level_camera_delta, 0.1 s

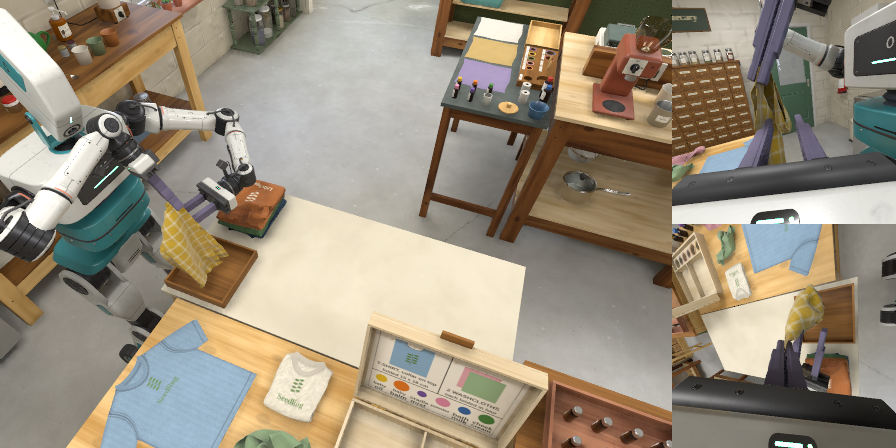R -433 848 783, 46 88 -15, -63 44 64, 2. L -455 934 793, -64 0 -77, -77 0 64, 39. Base. Camera 2018, 0 76 64, 100 0 0

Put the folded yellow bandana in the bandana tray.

R500500500500500500501 L495498494
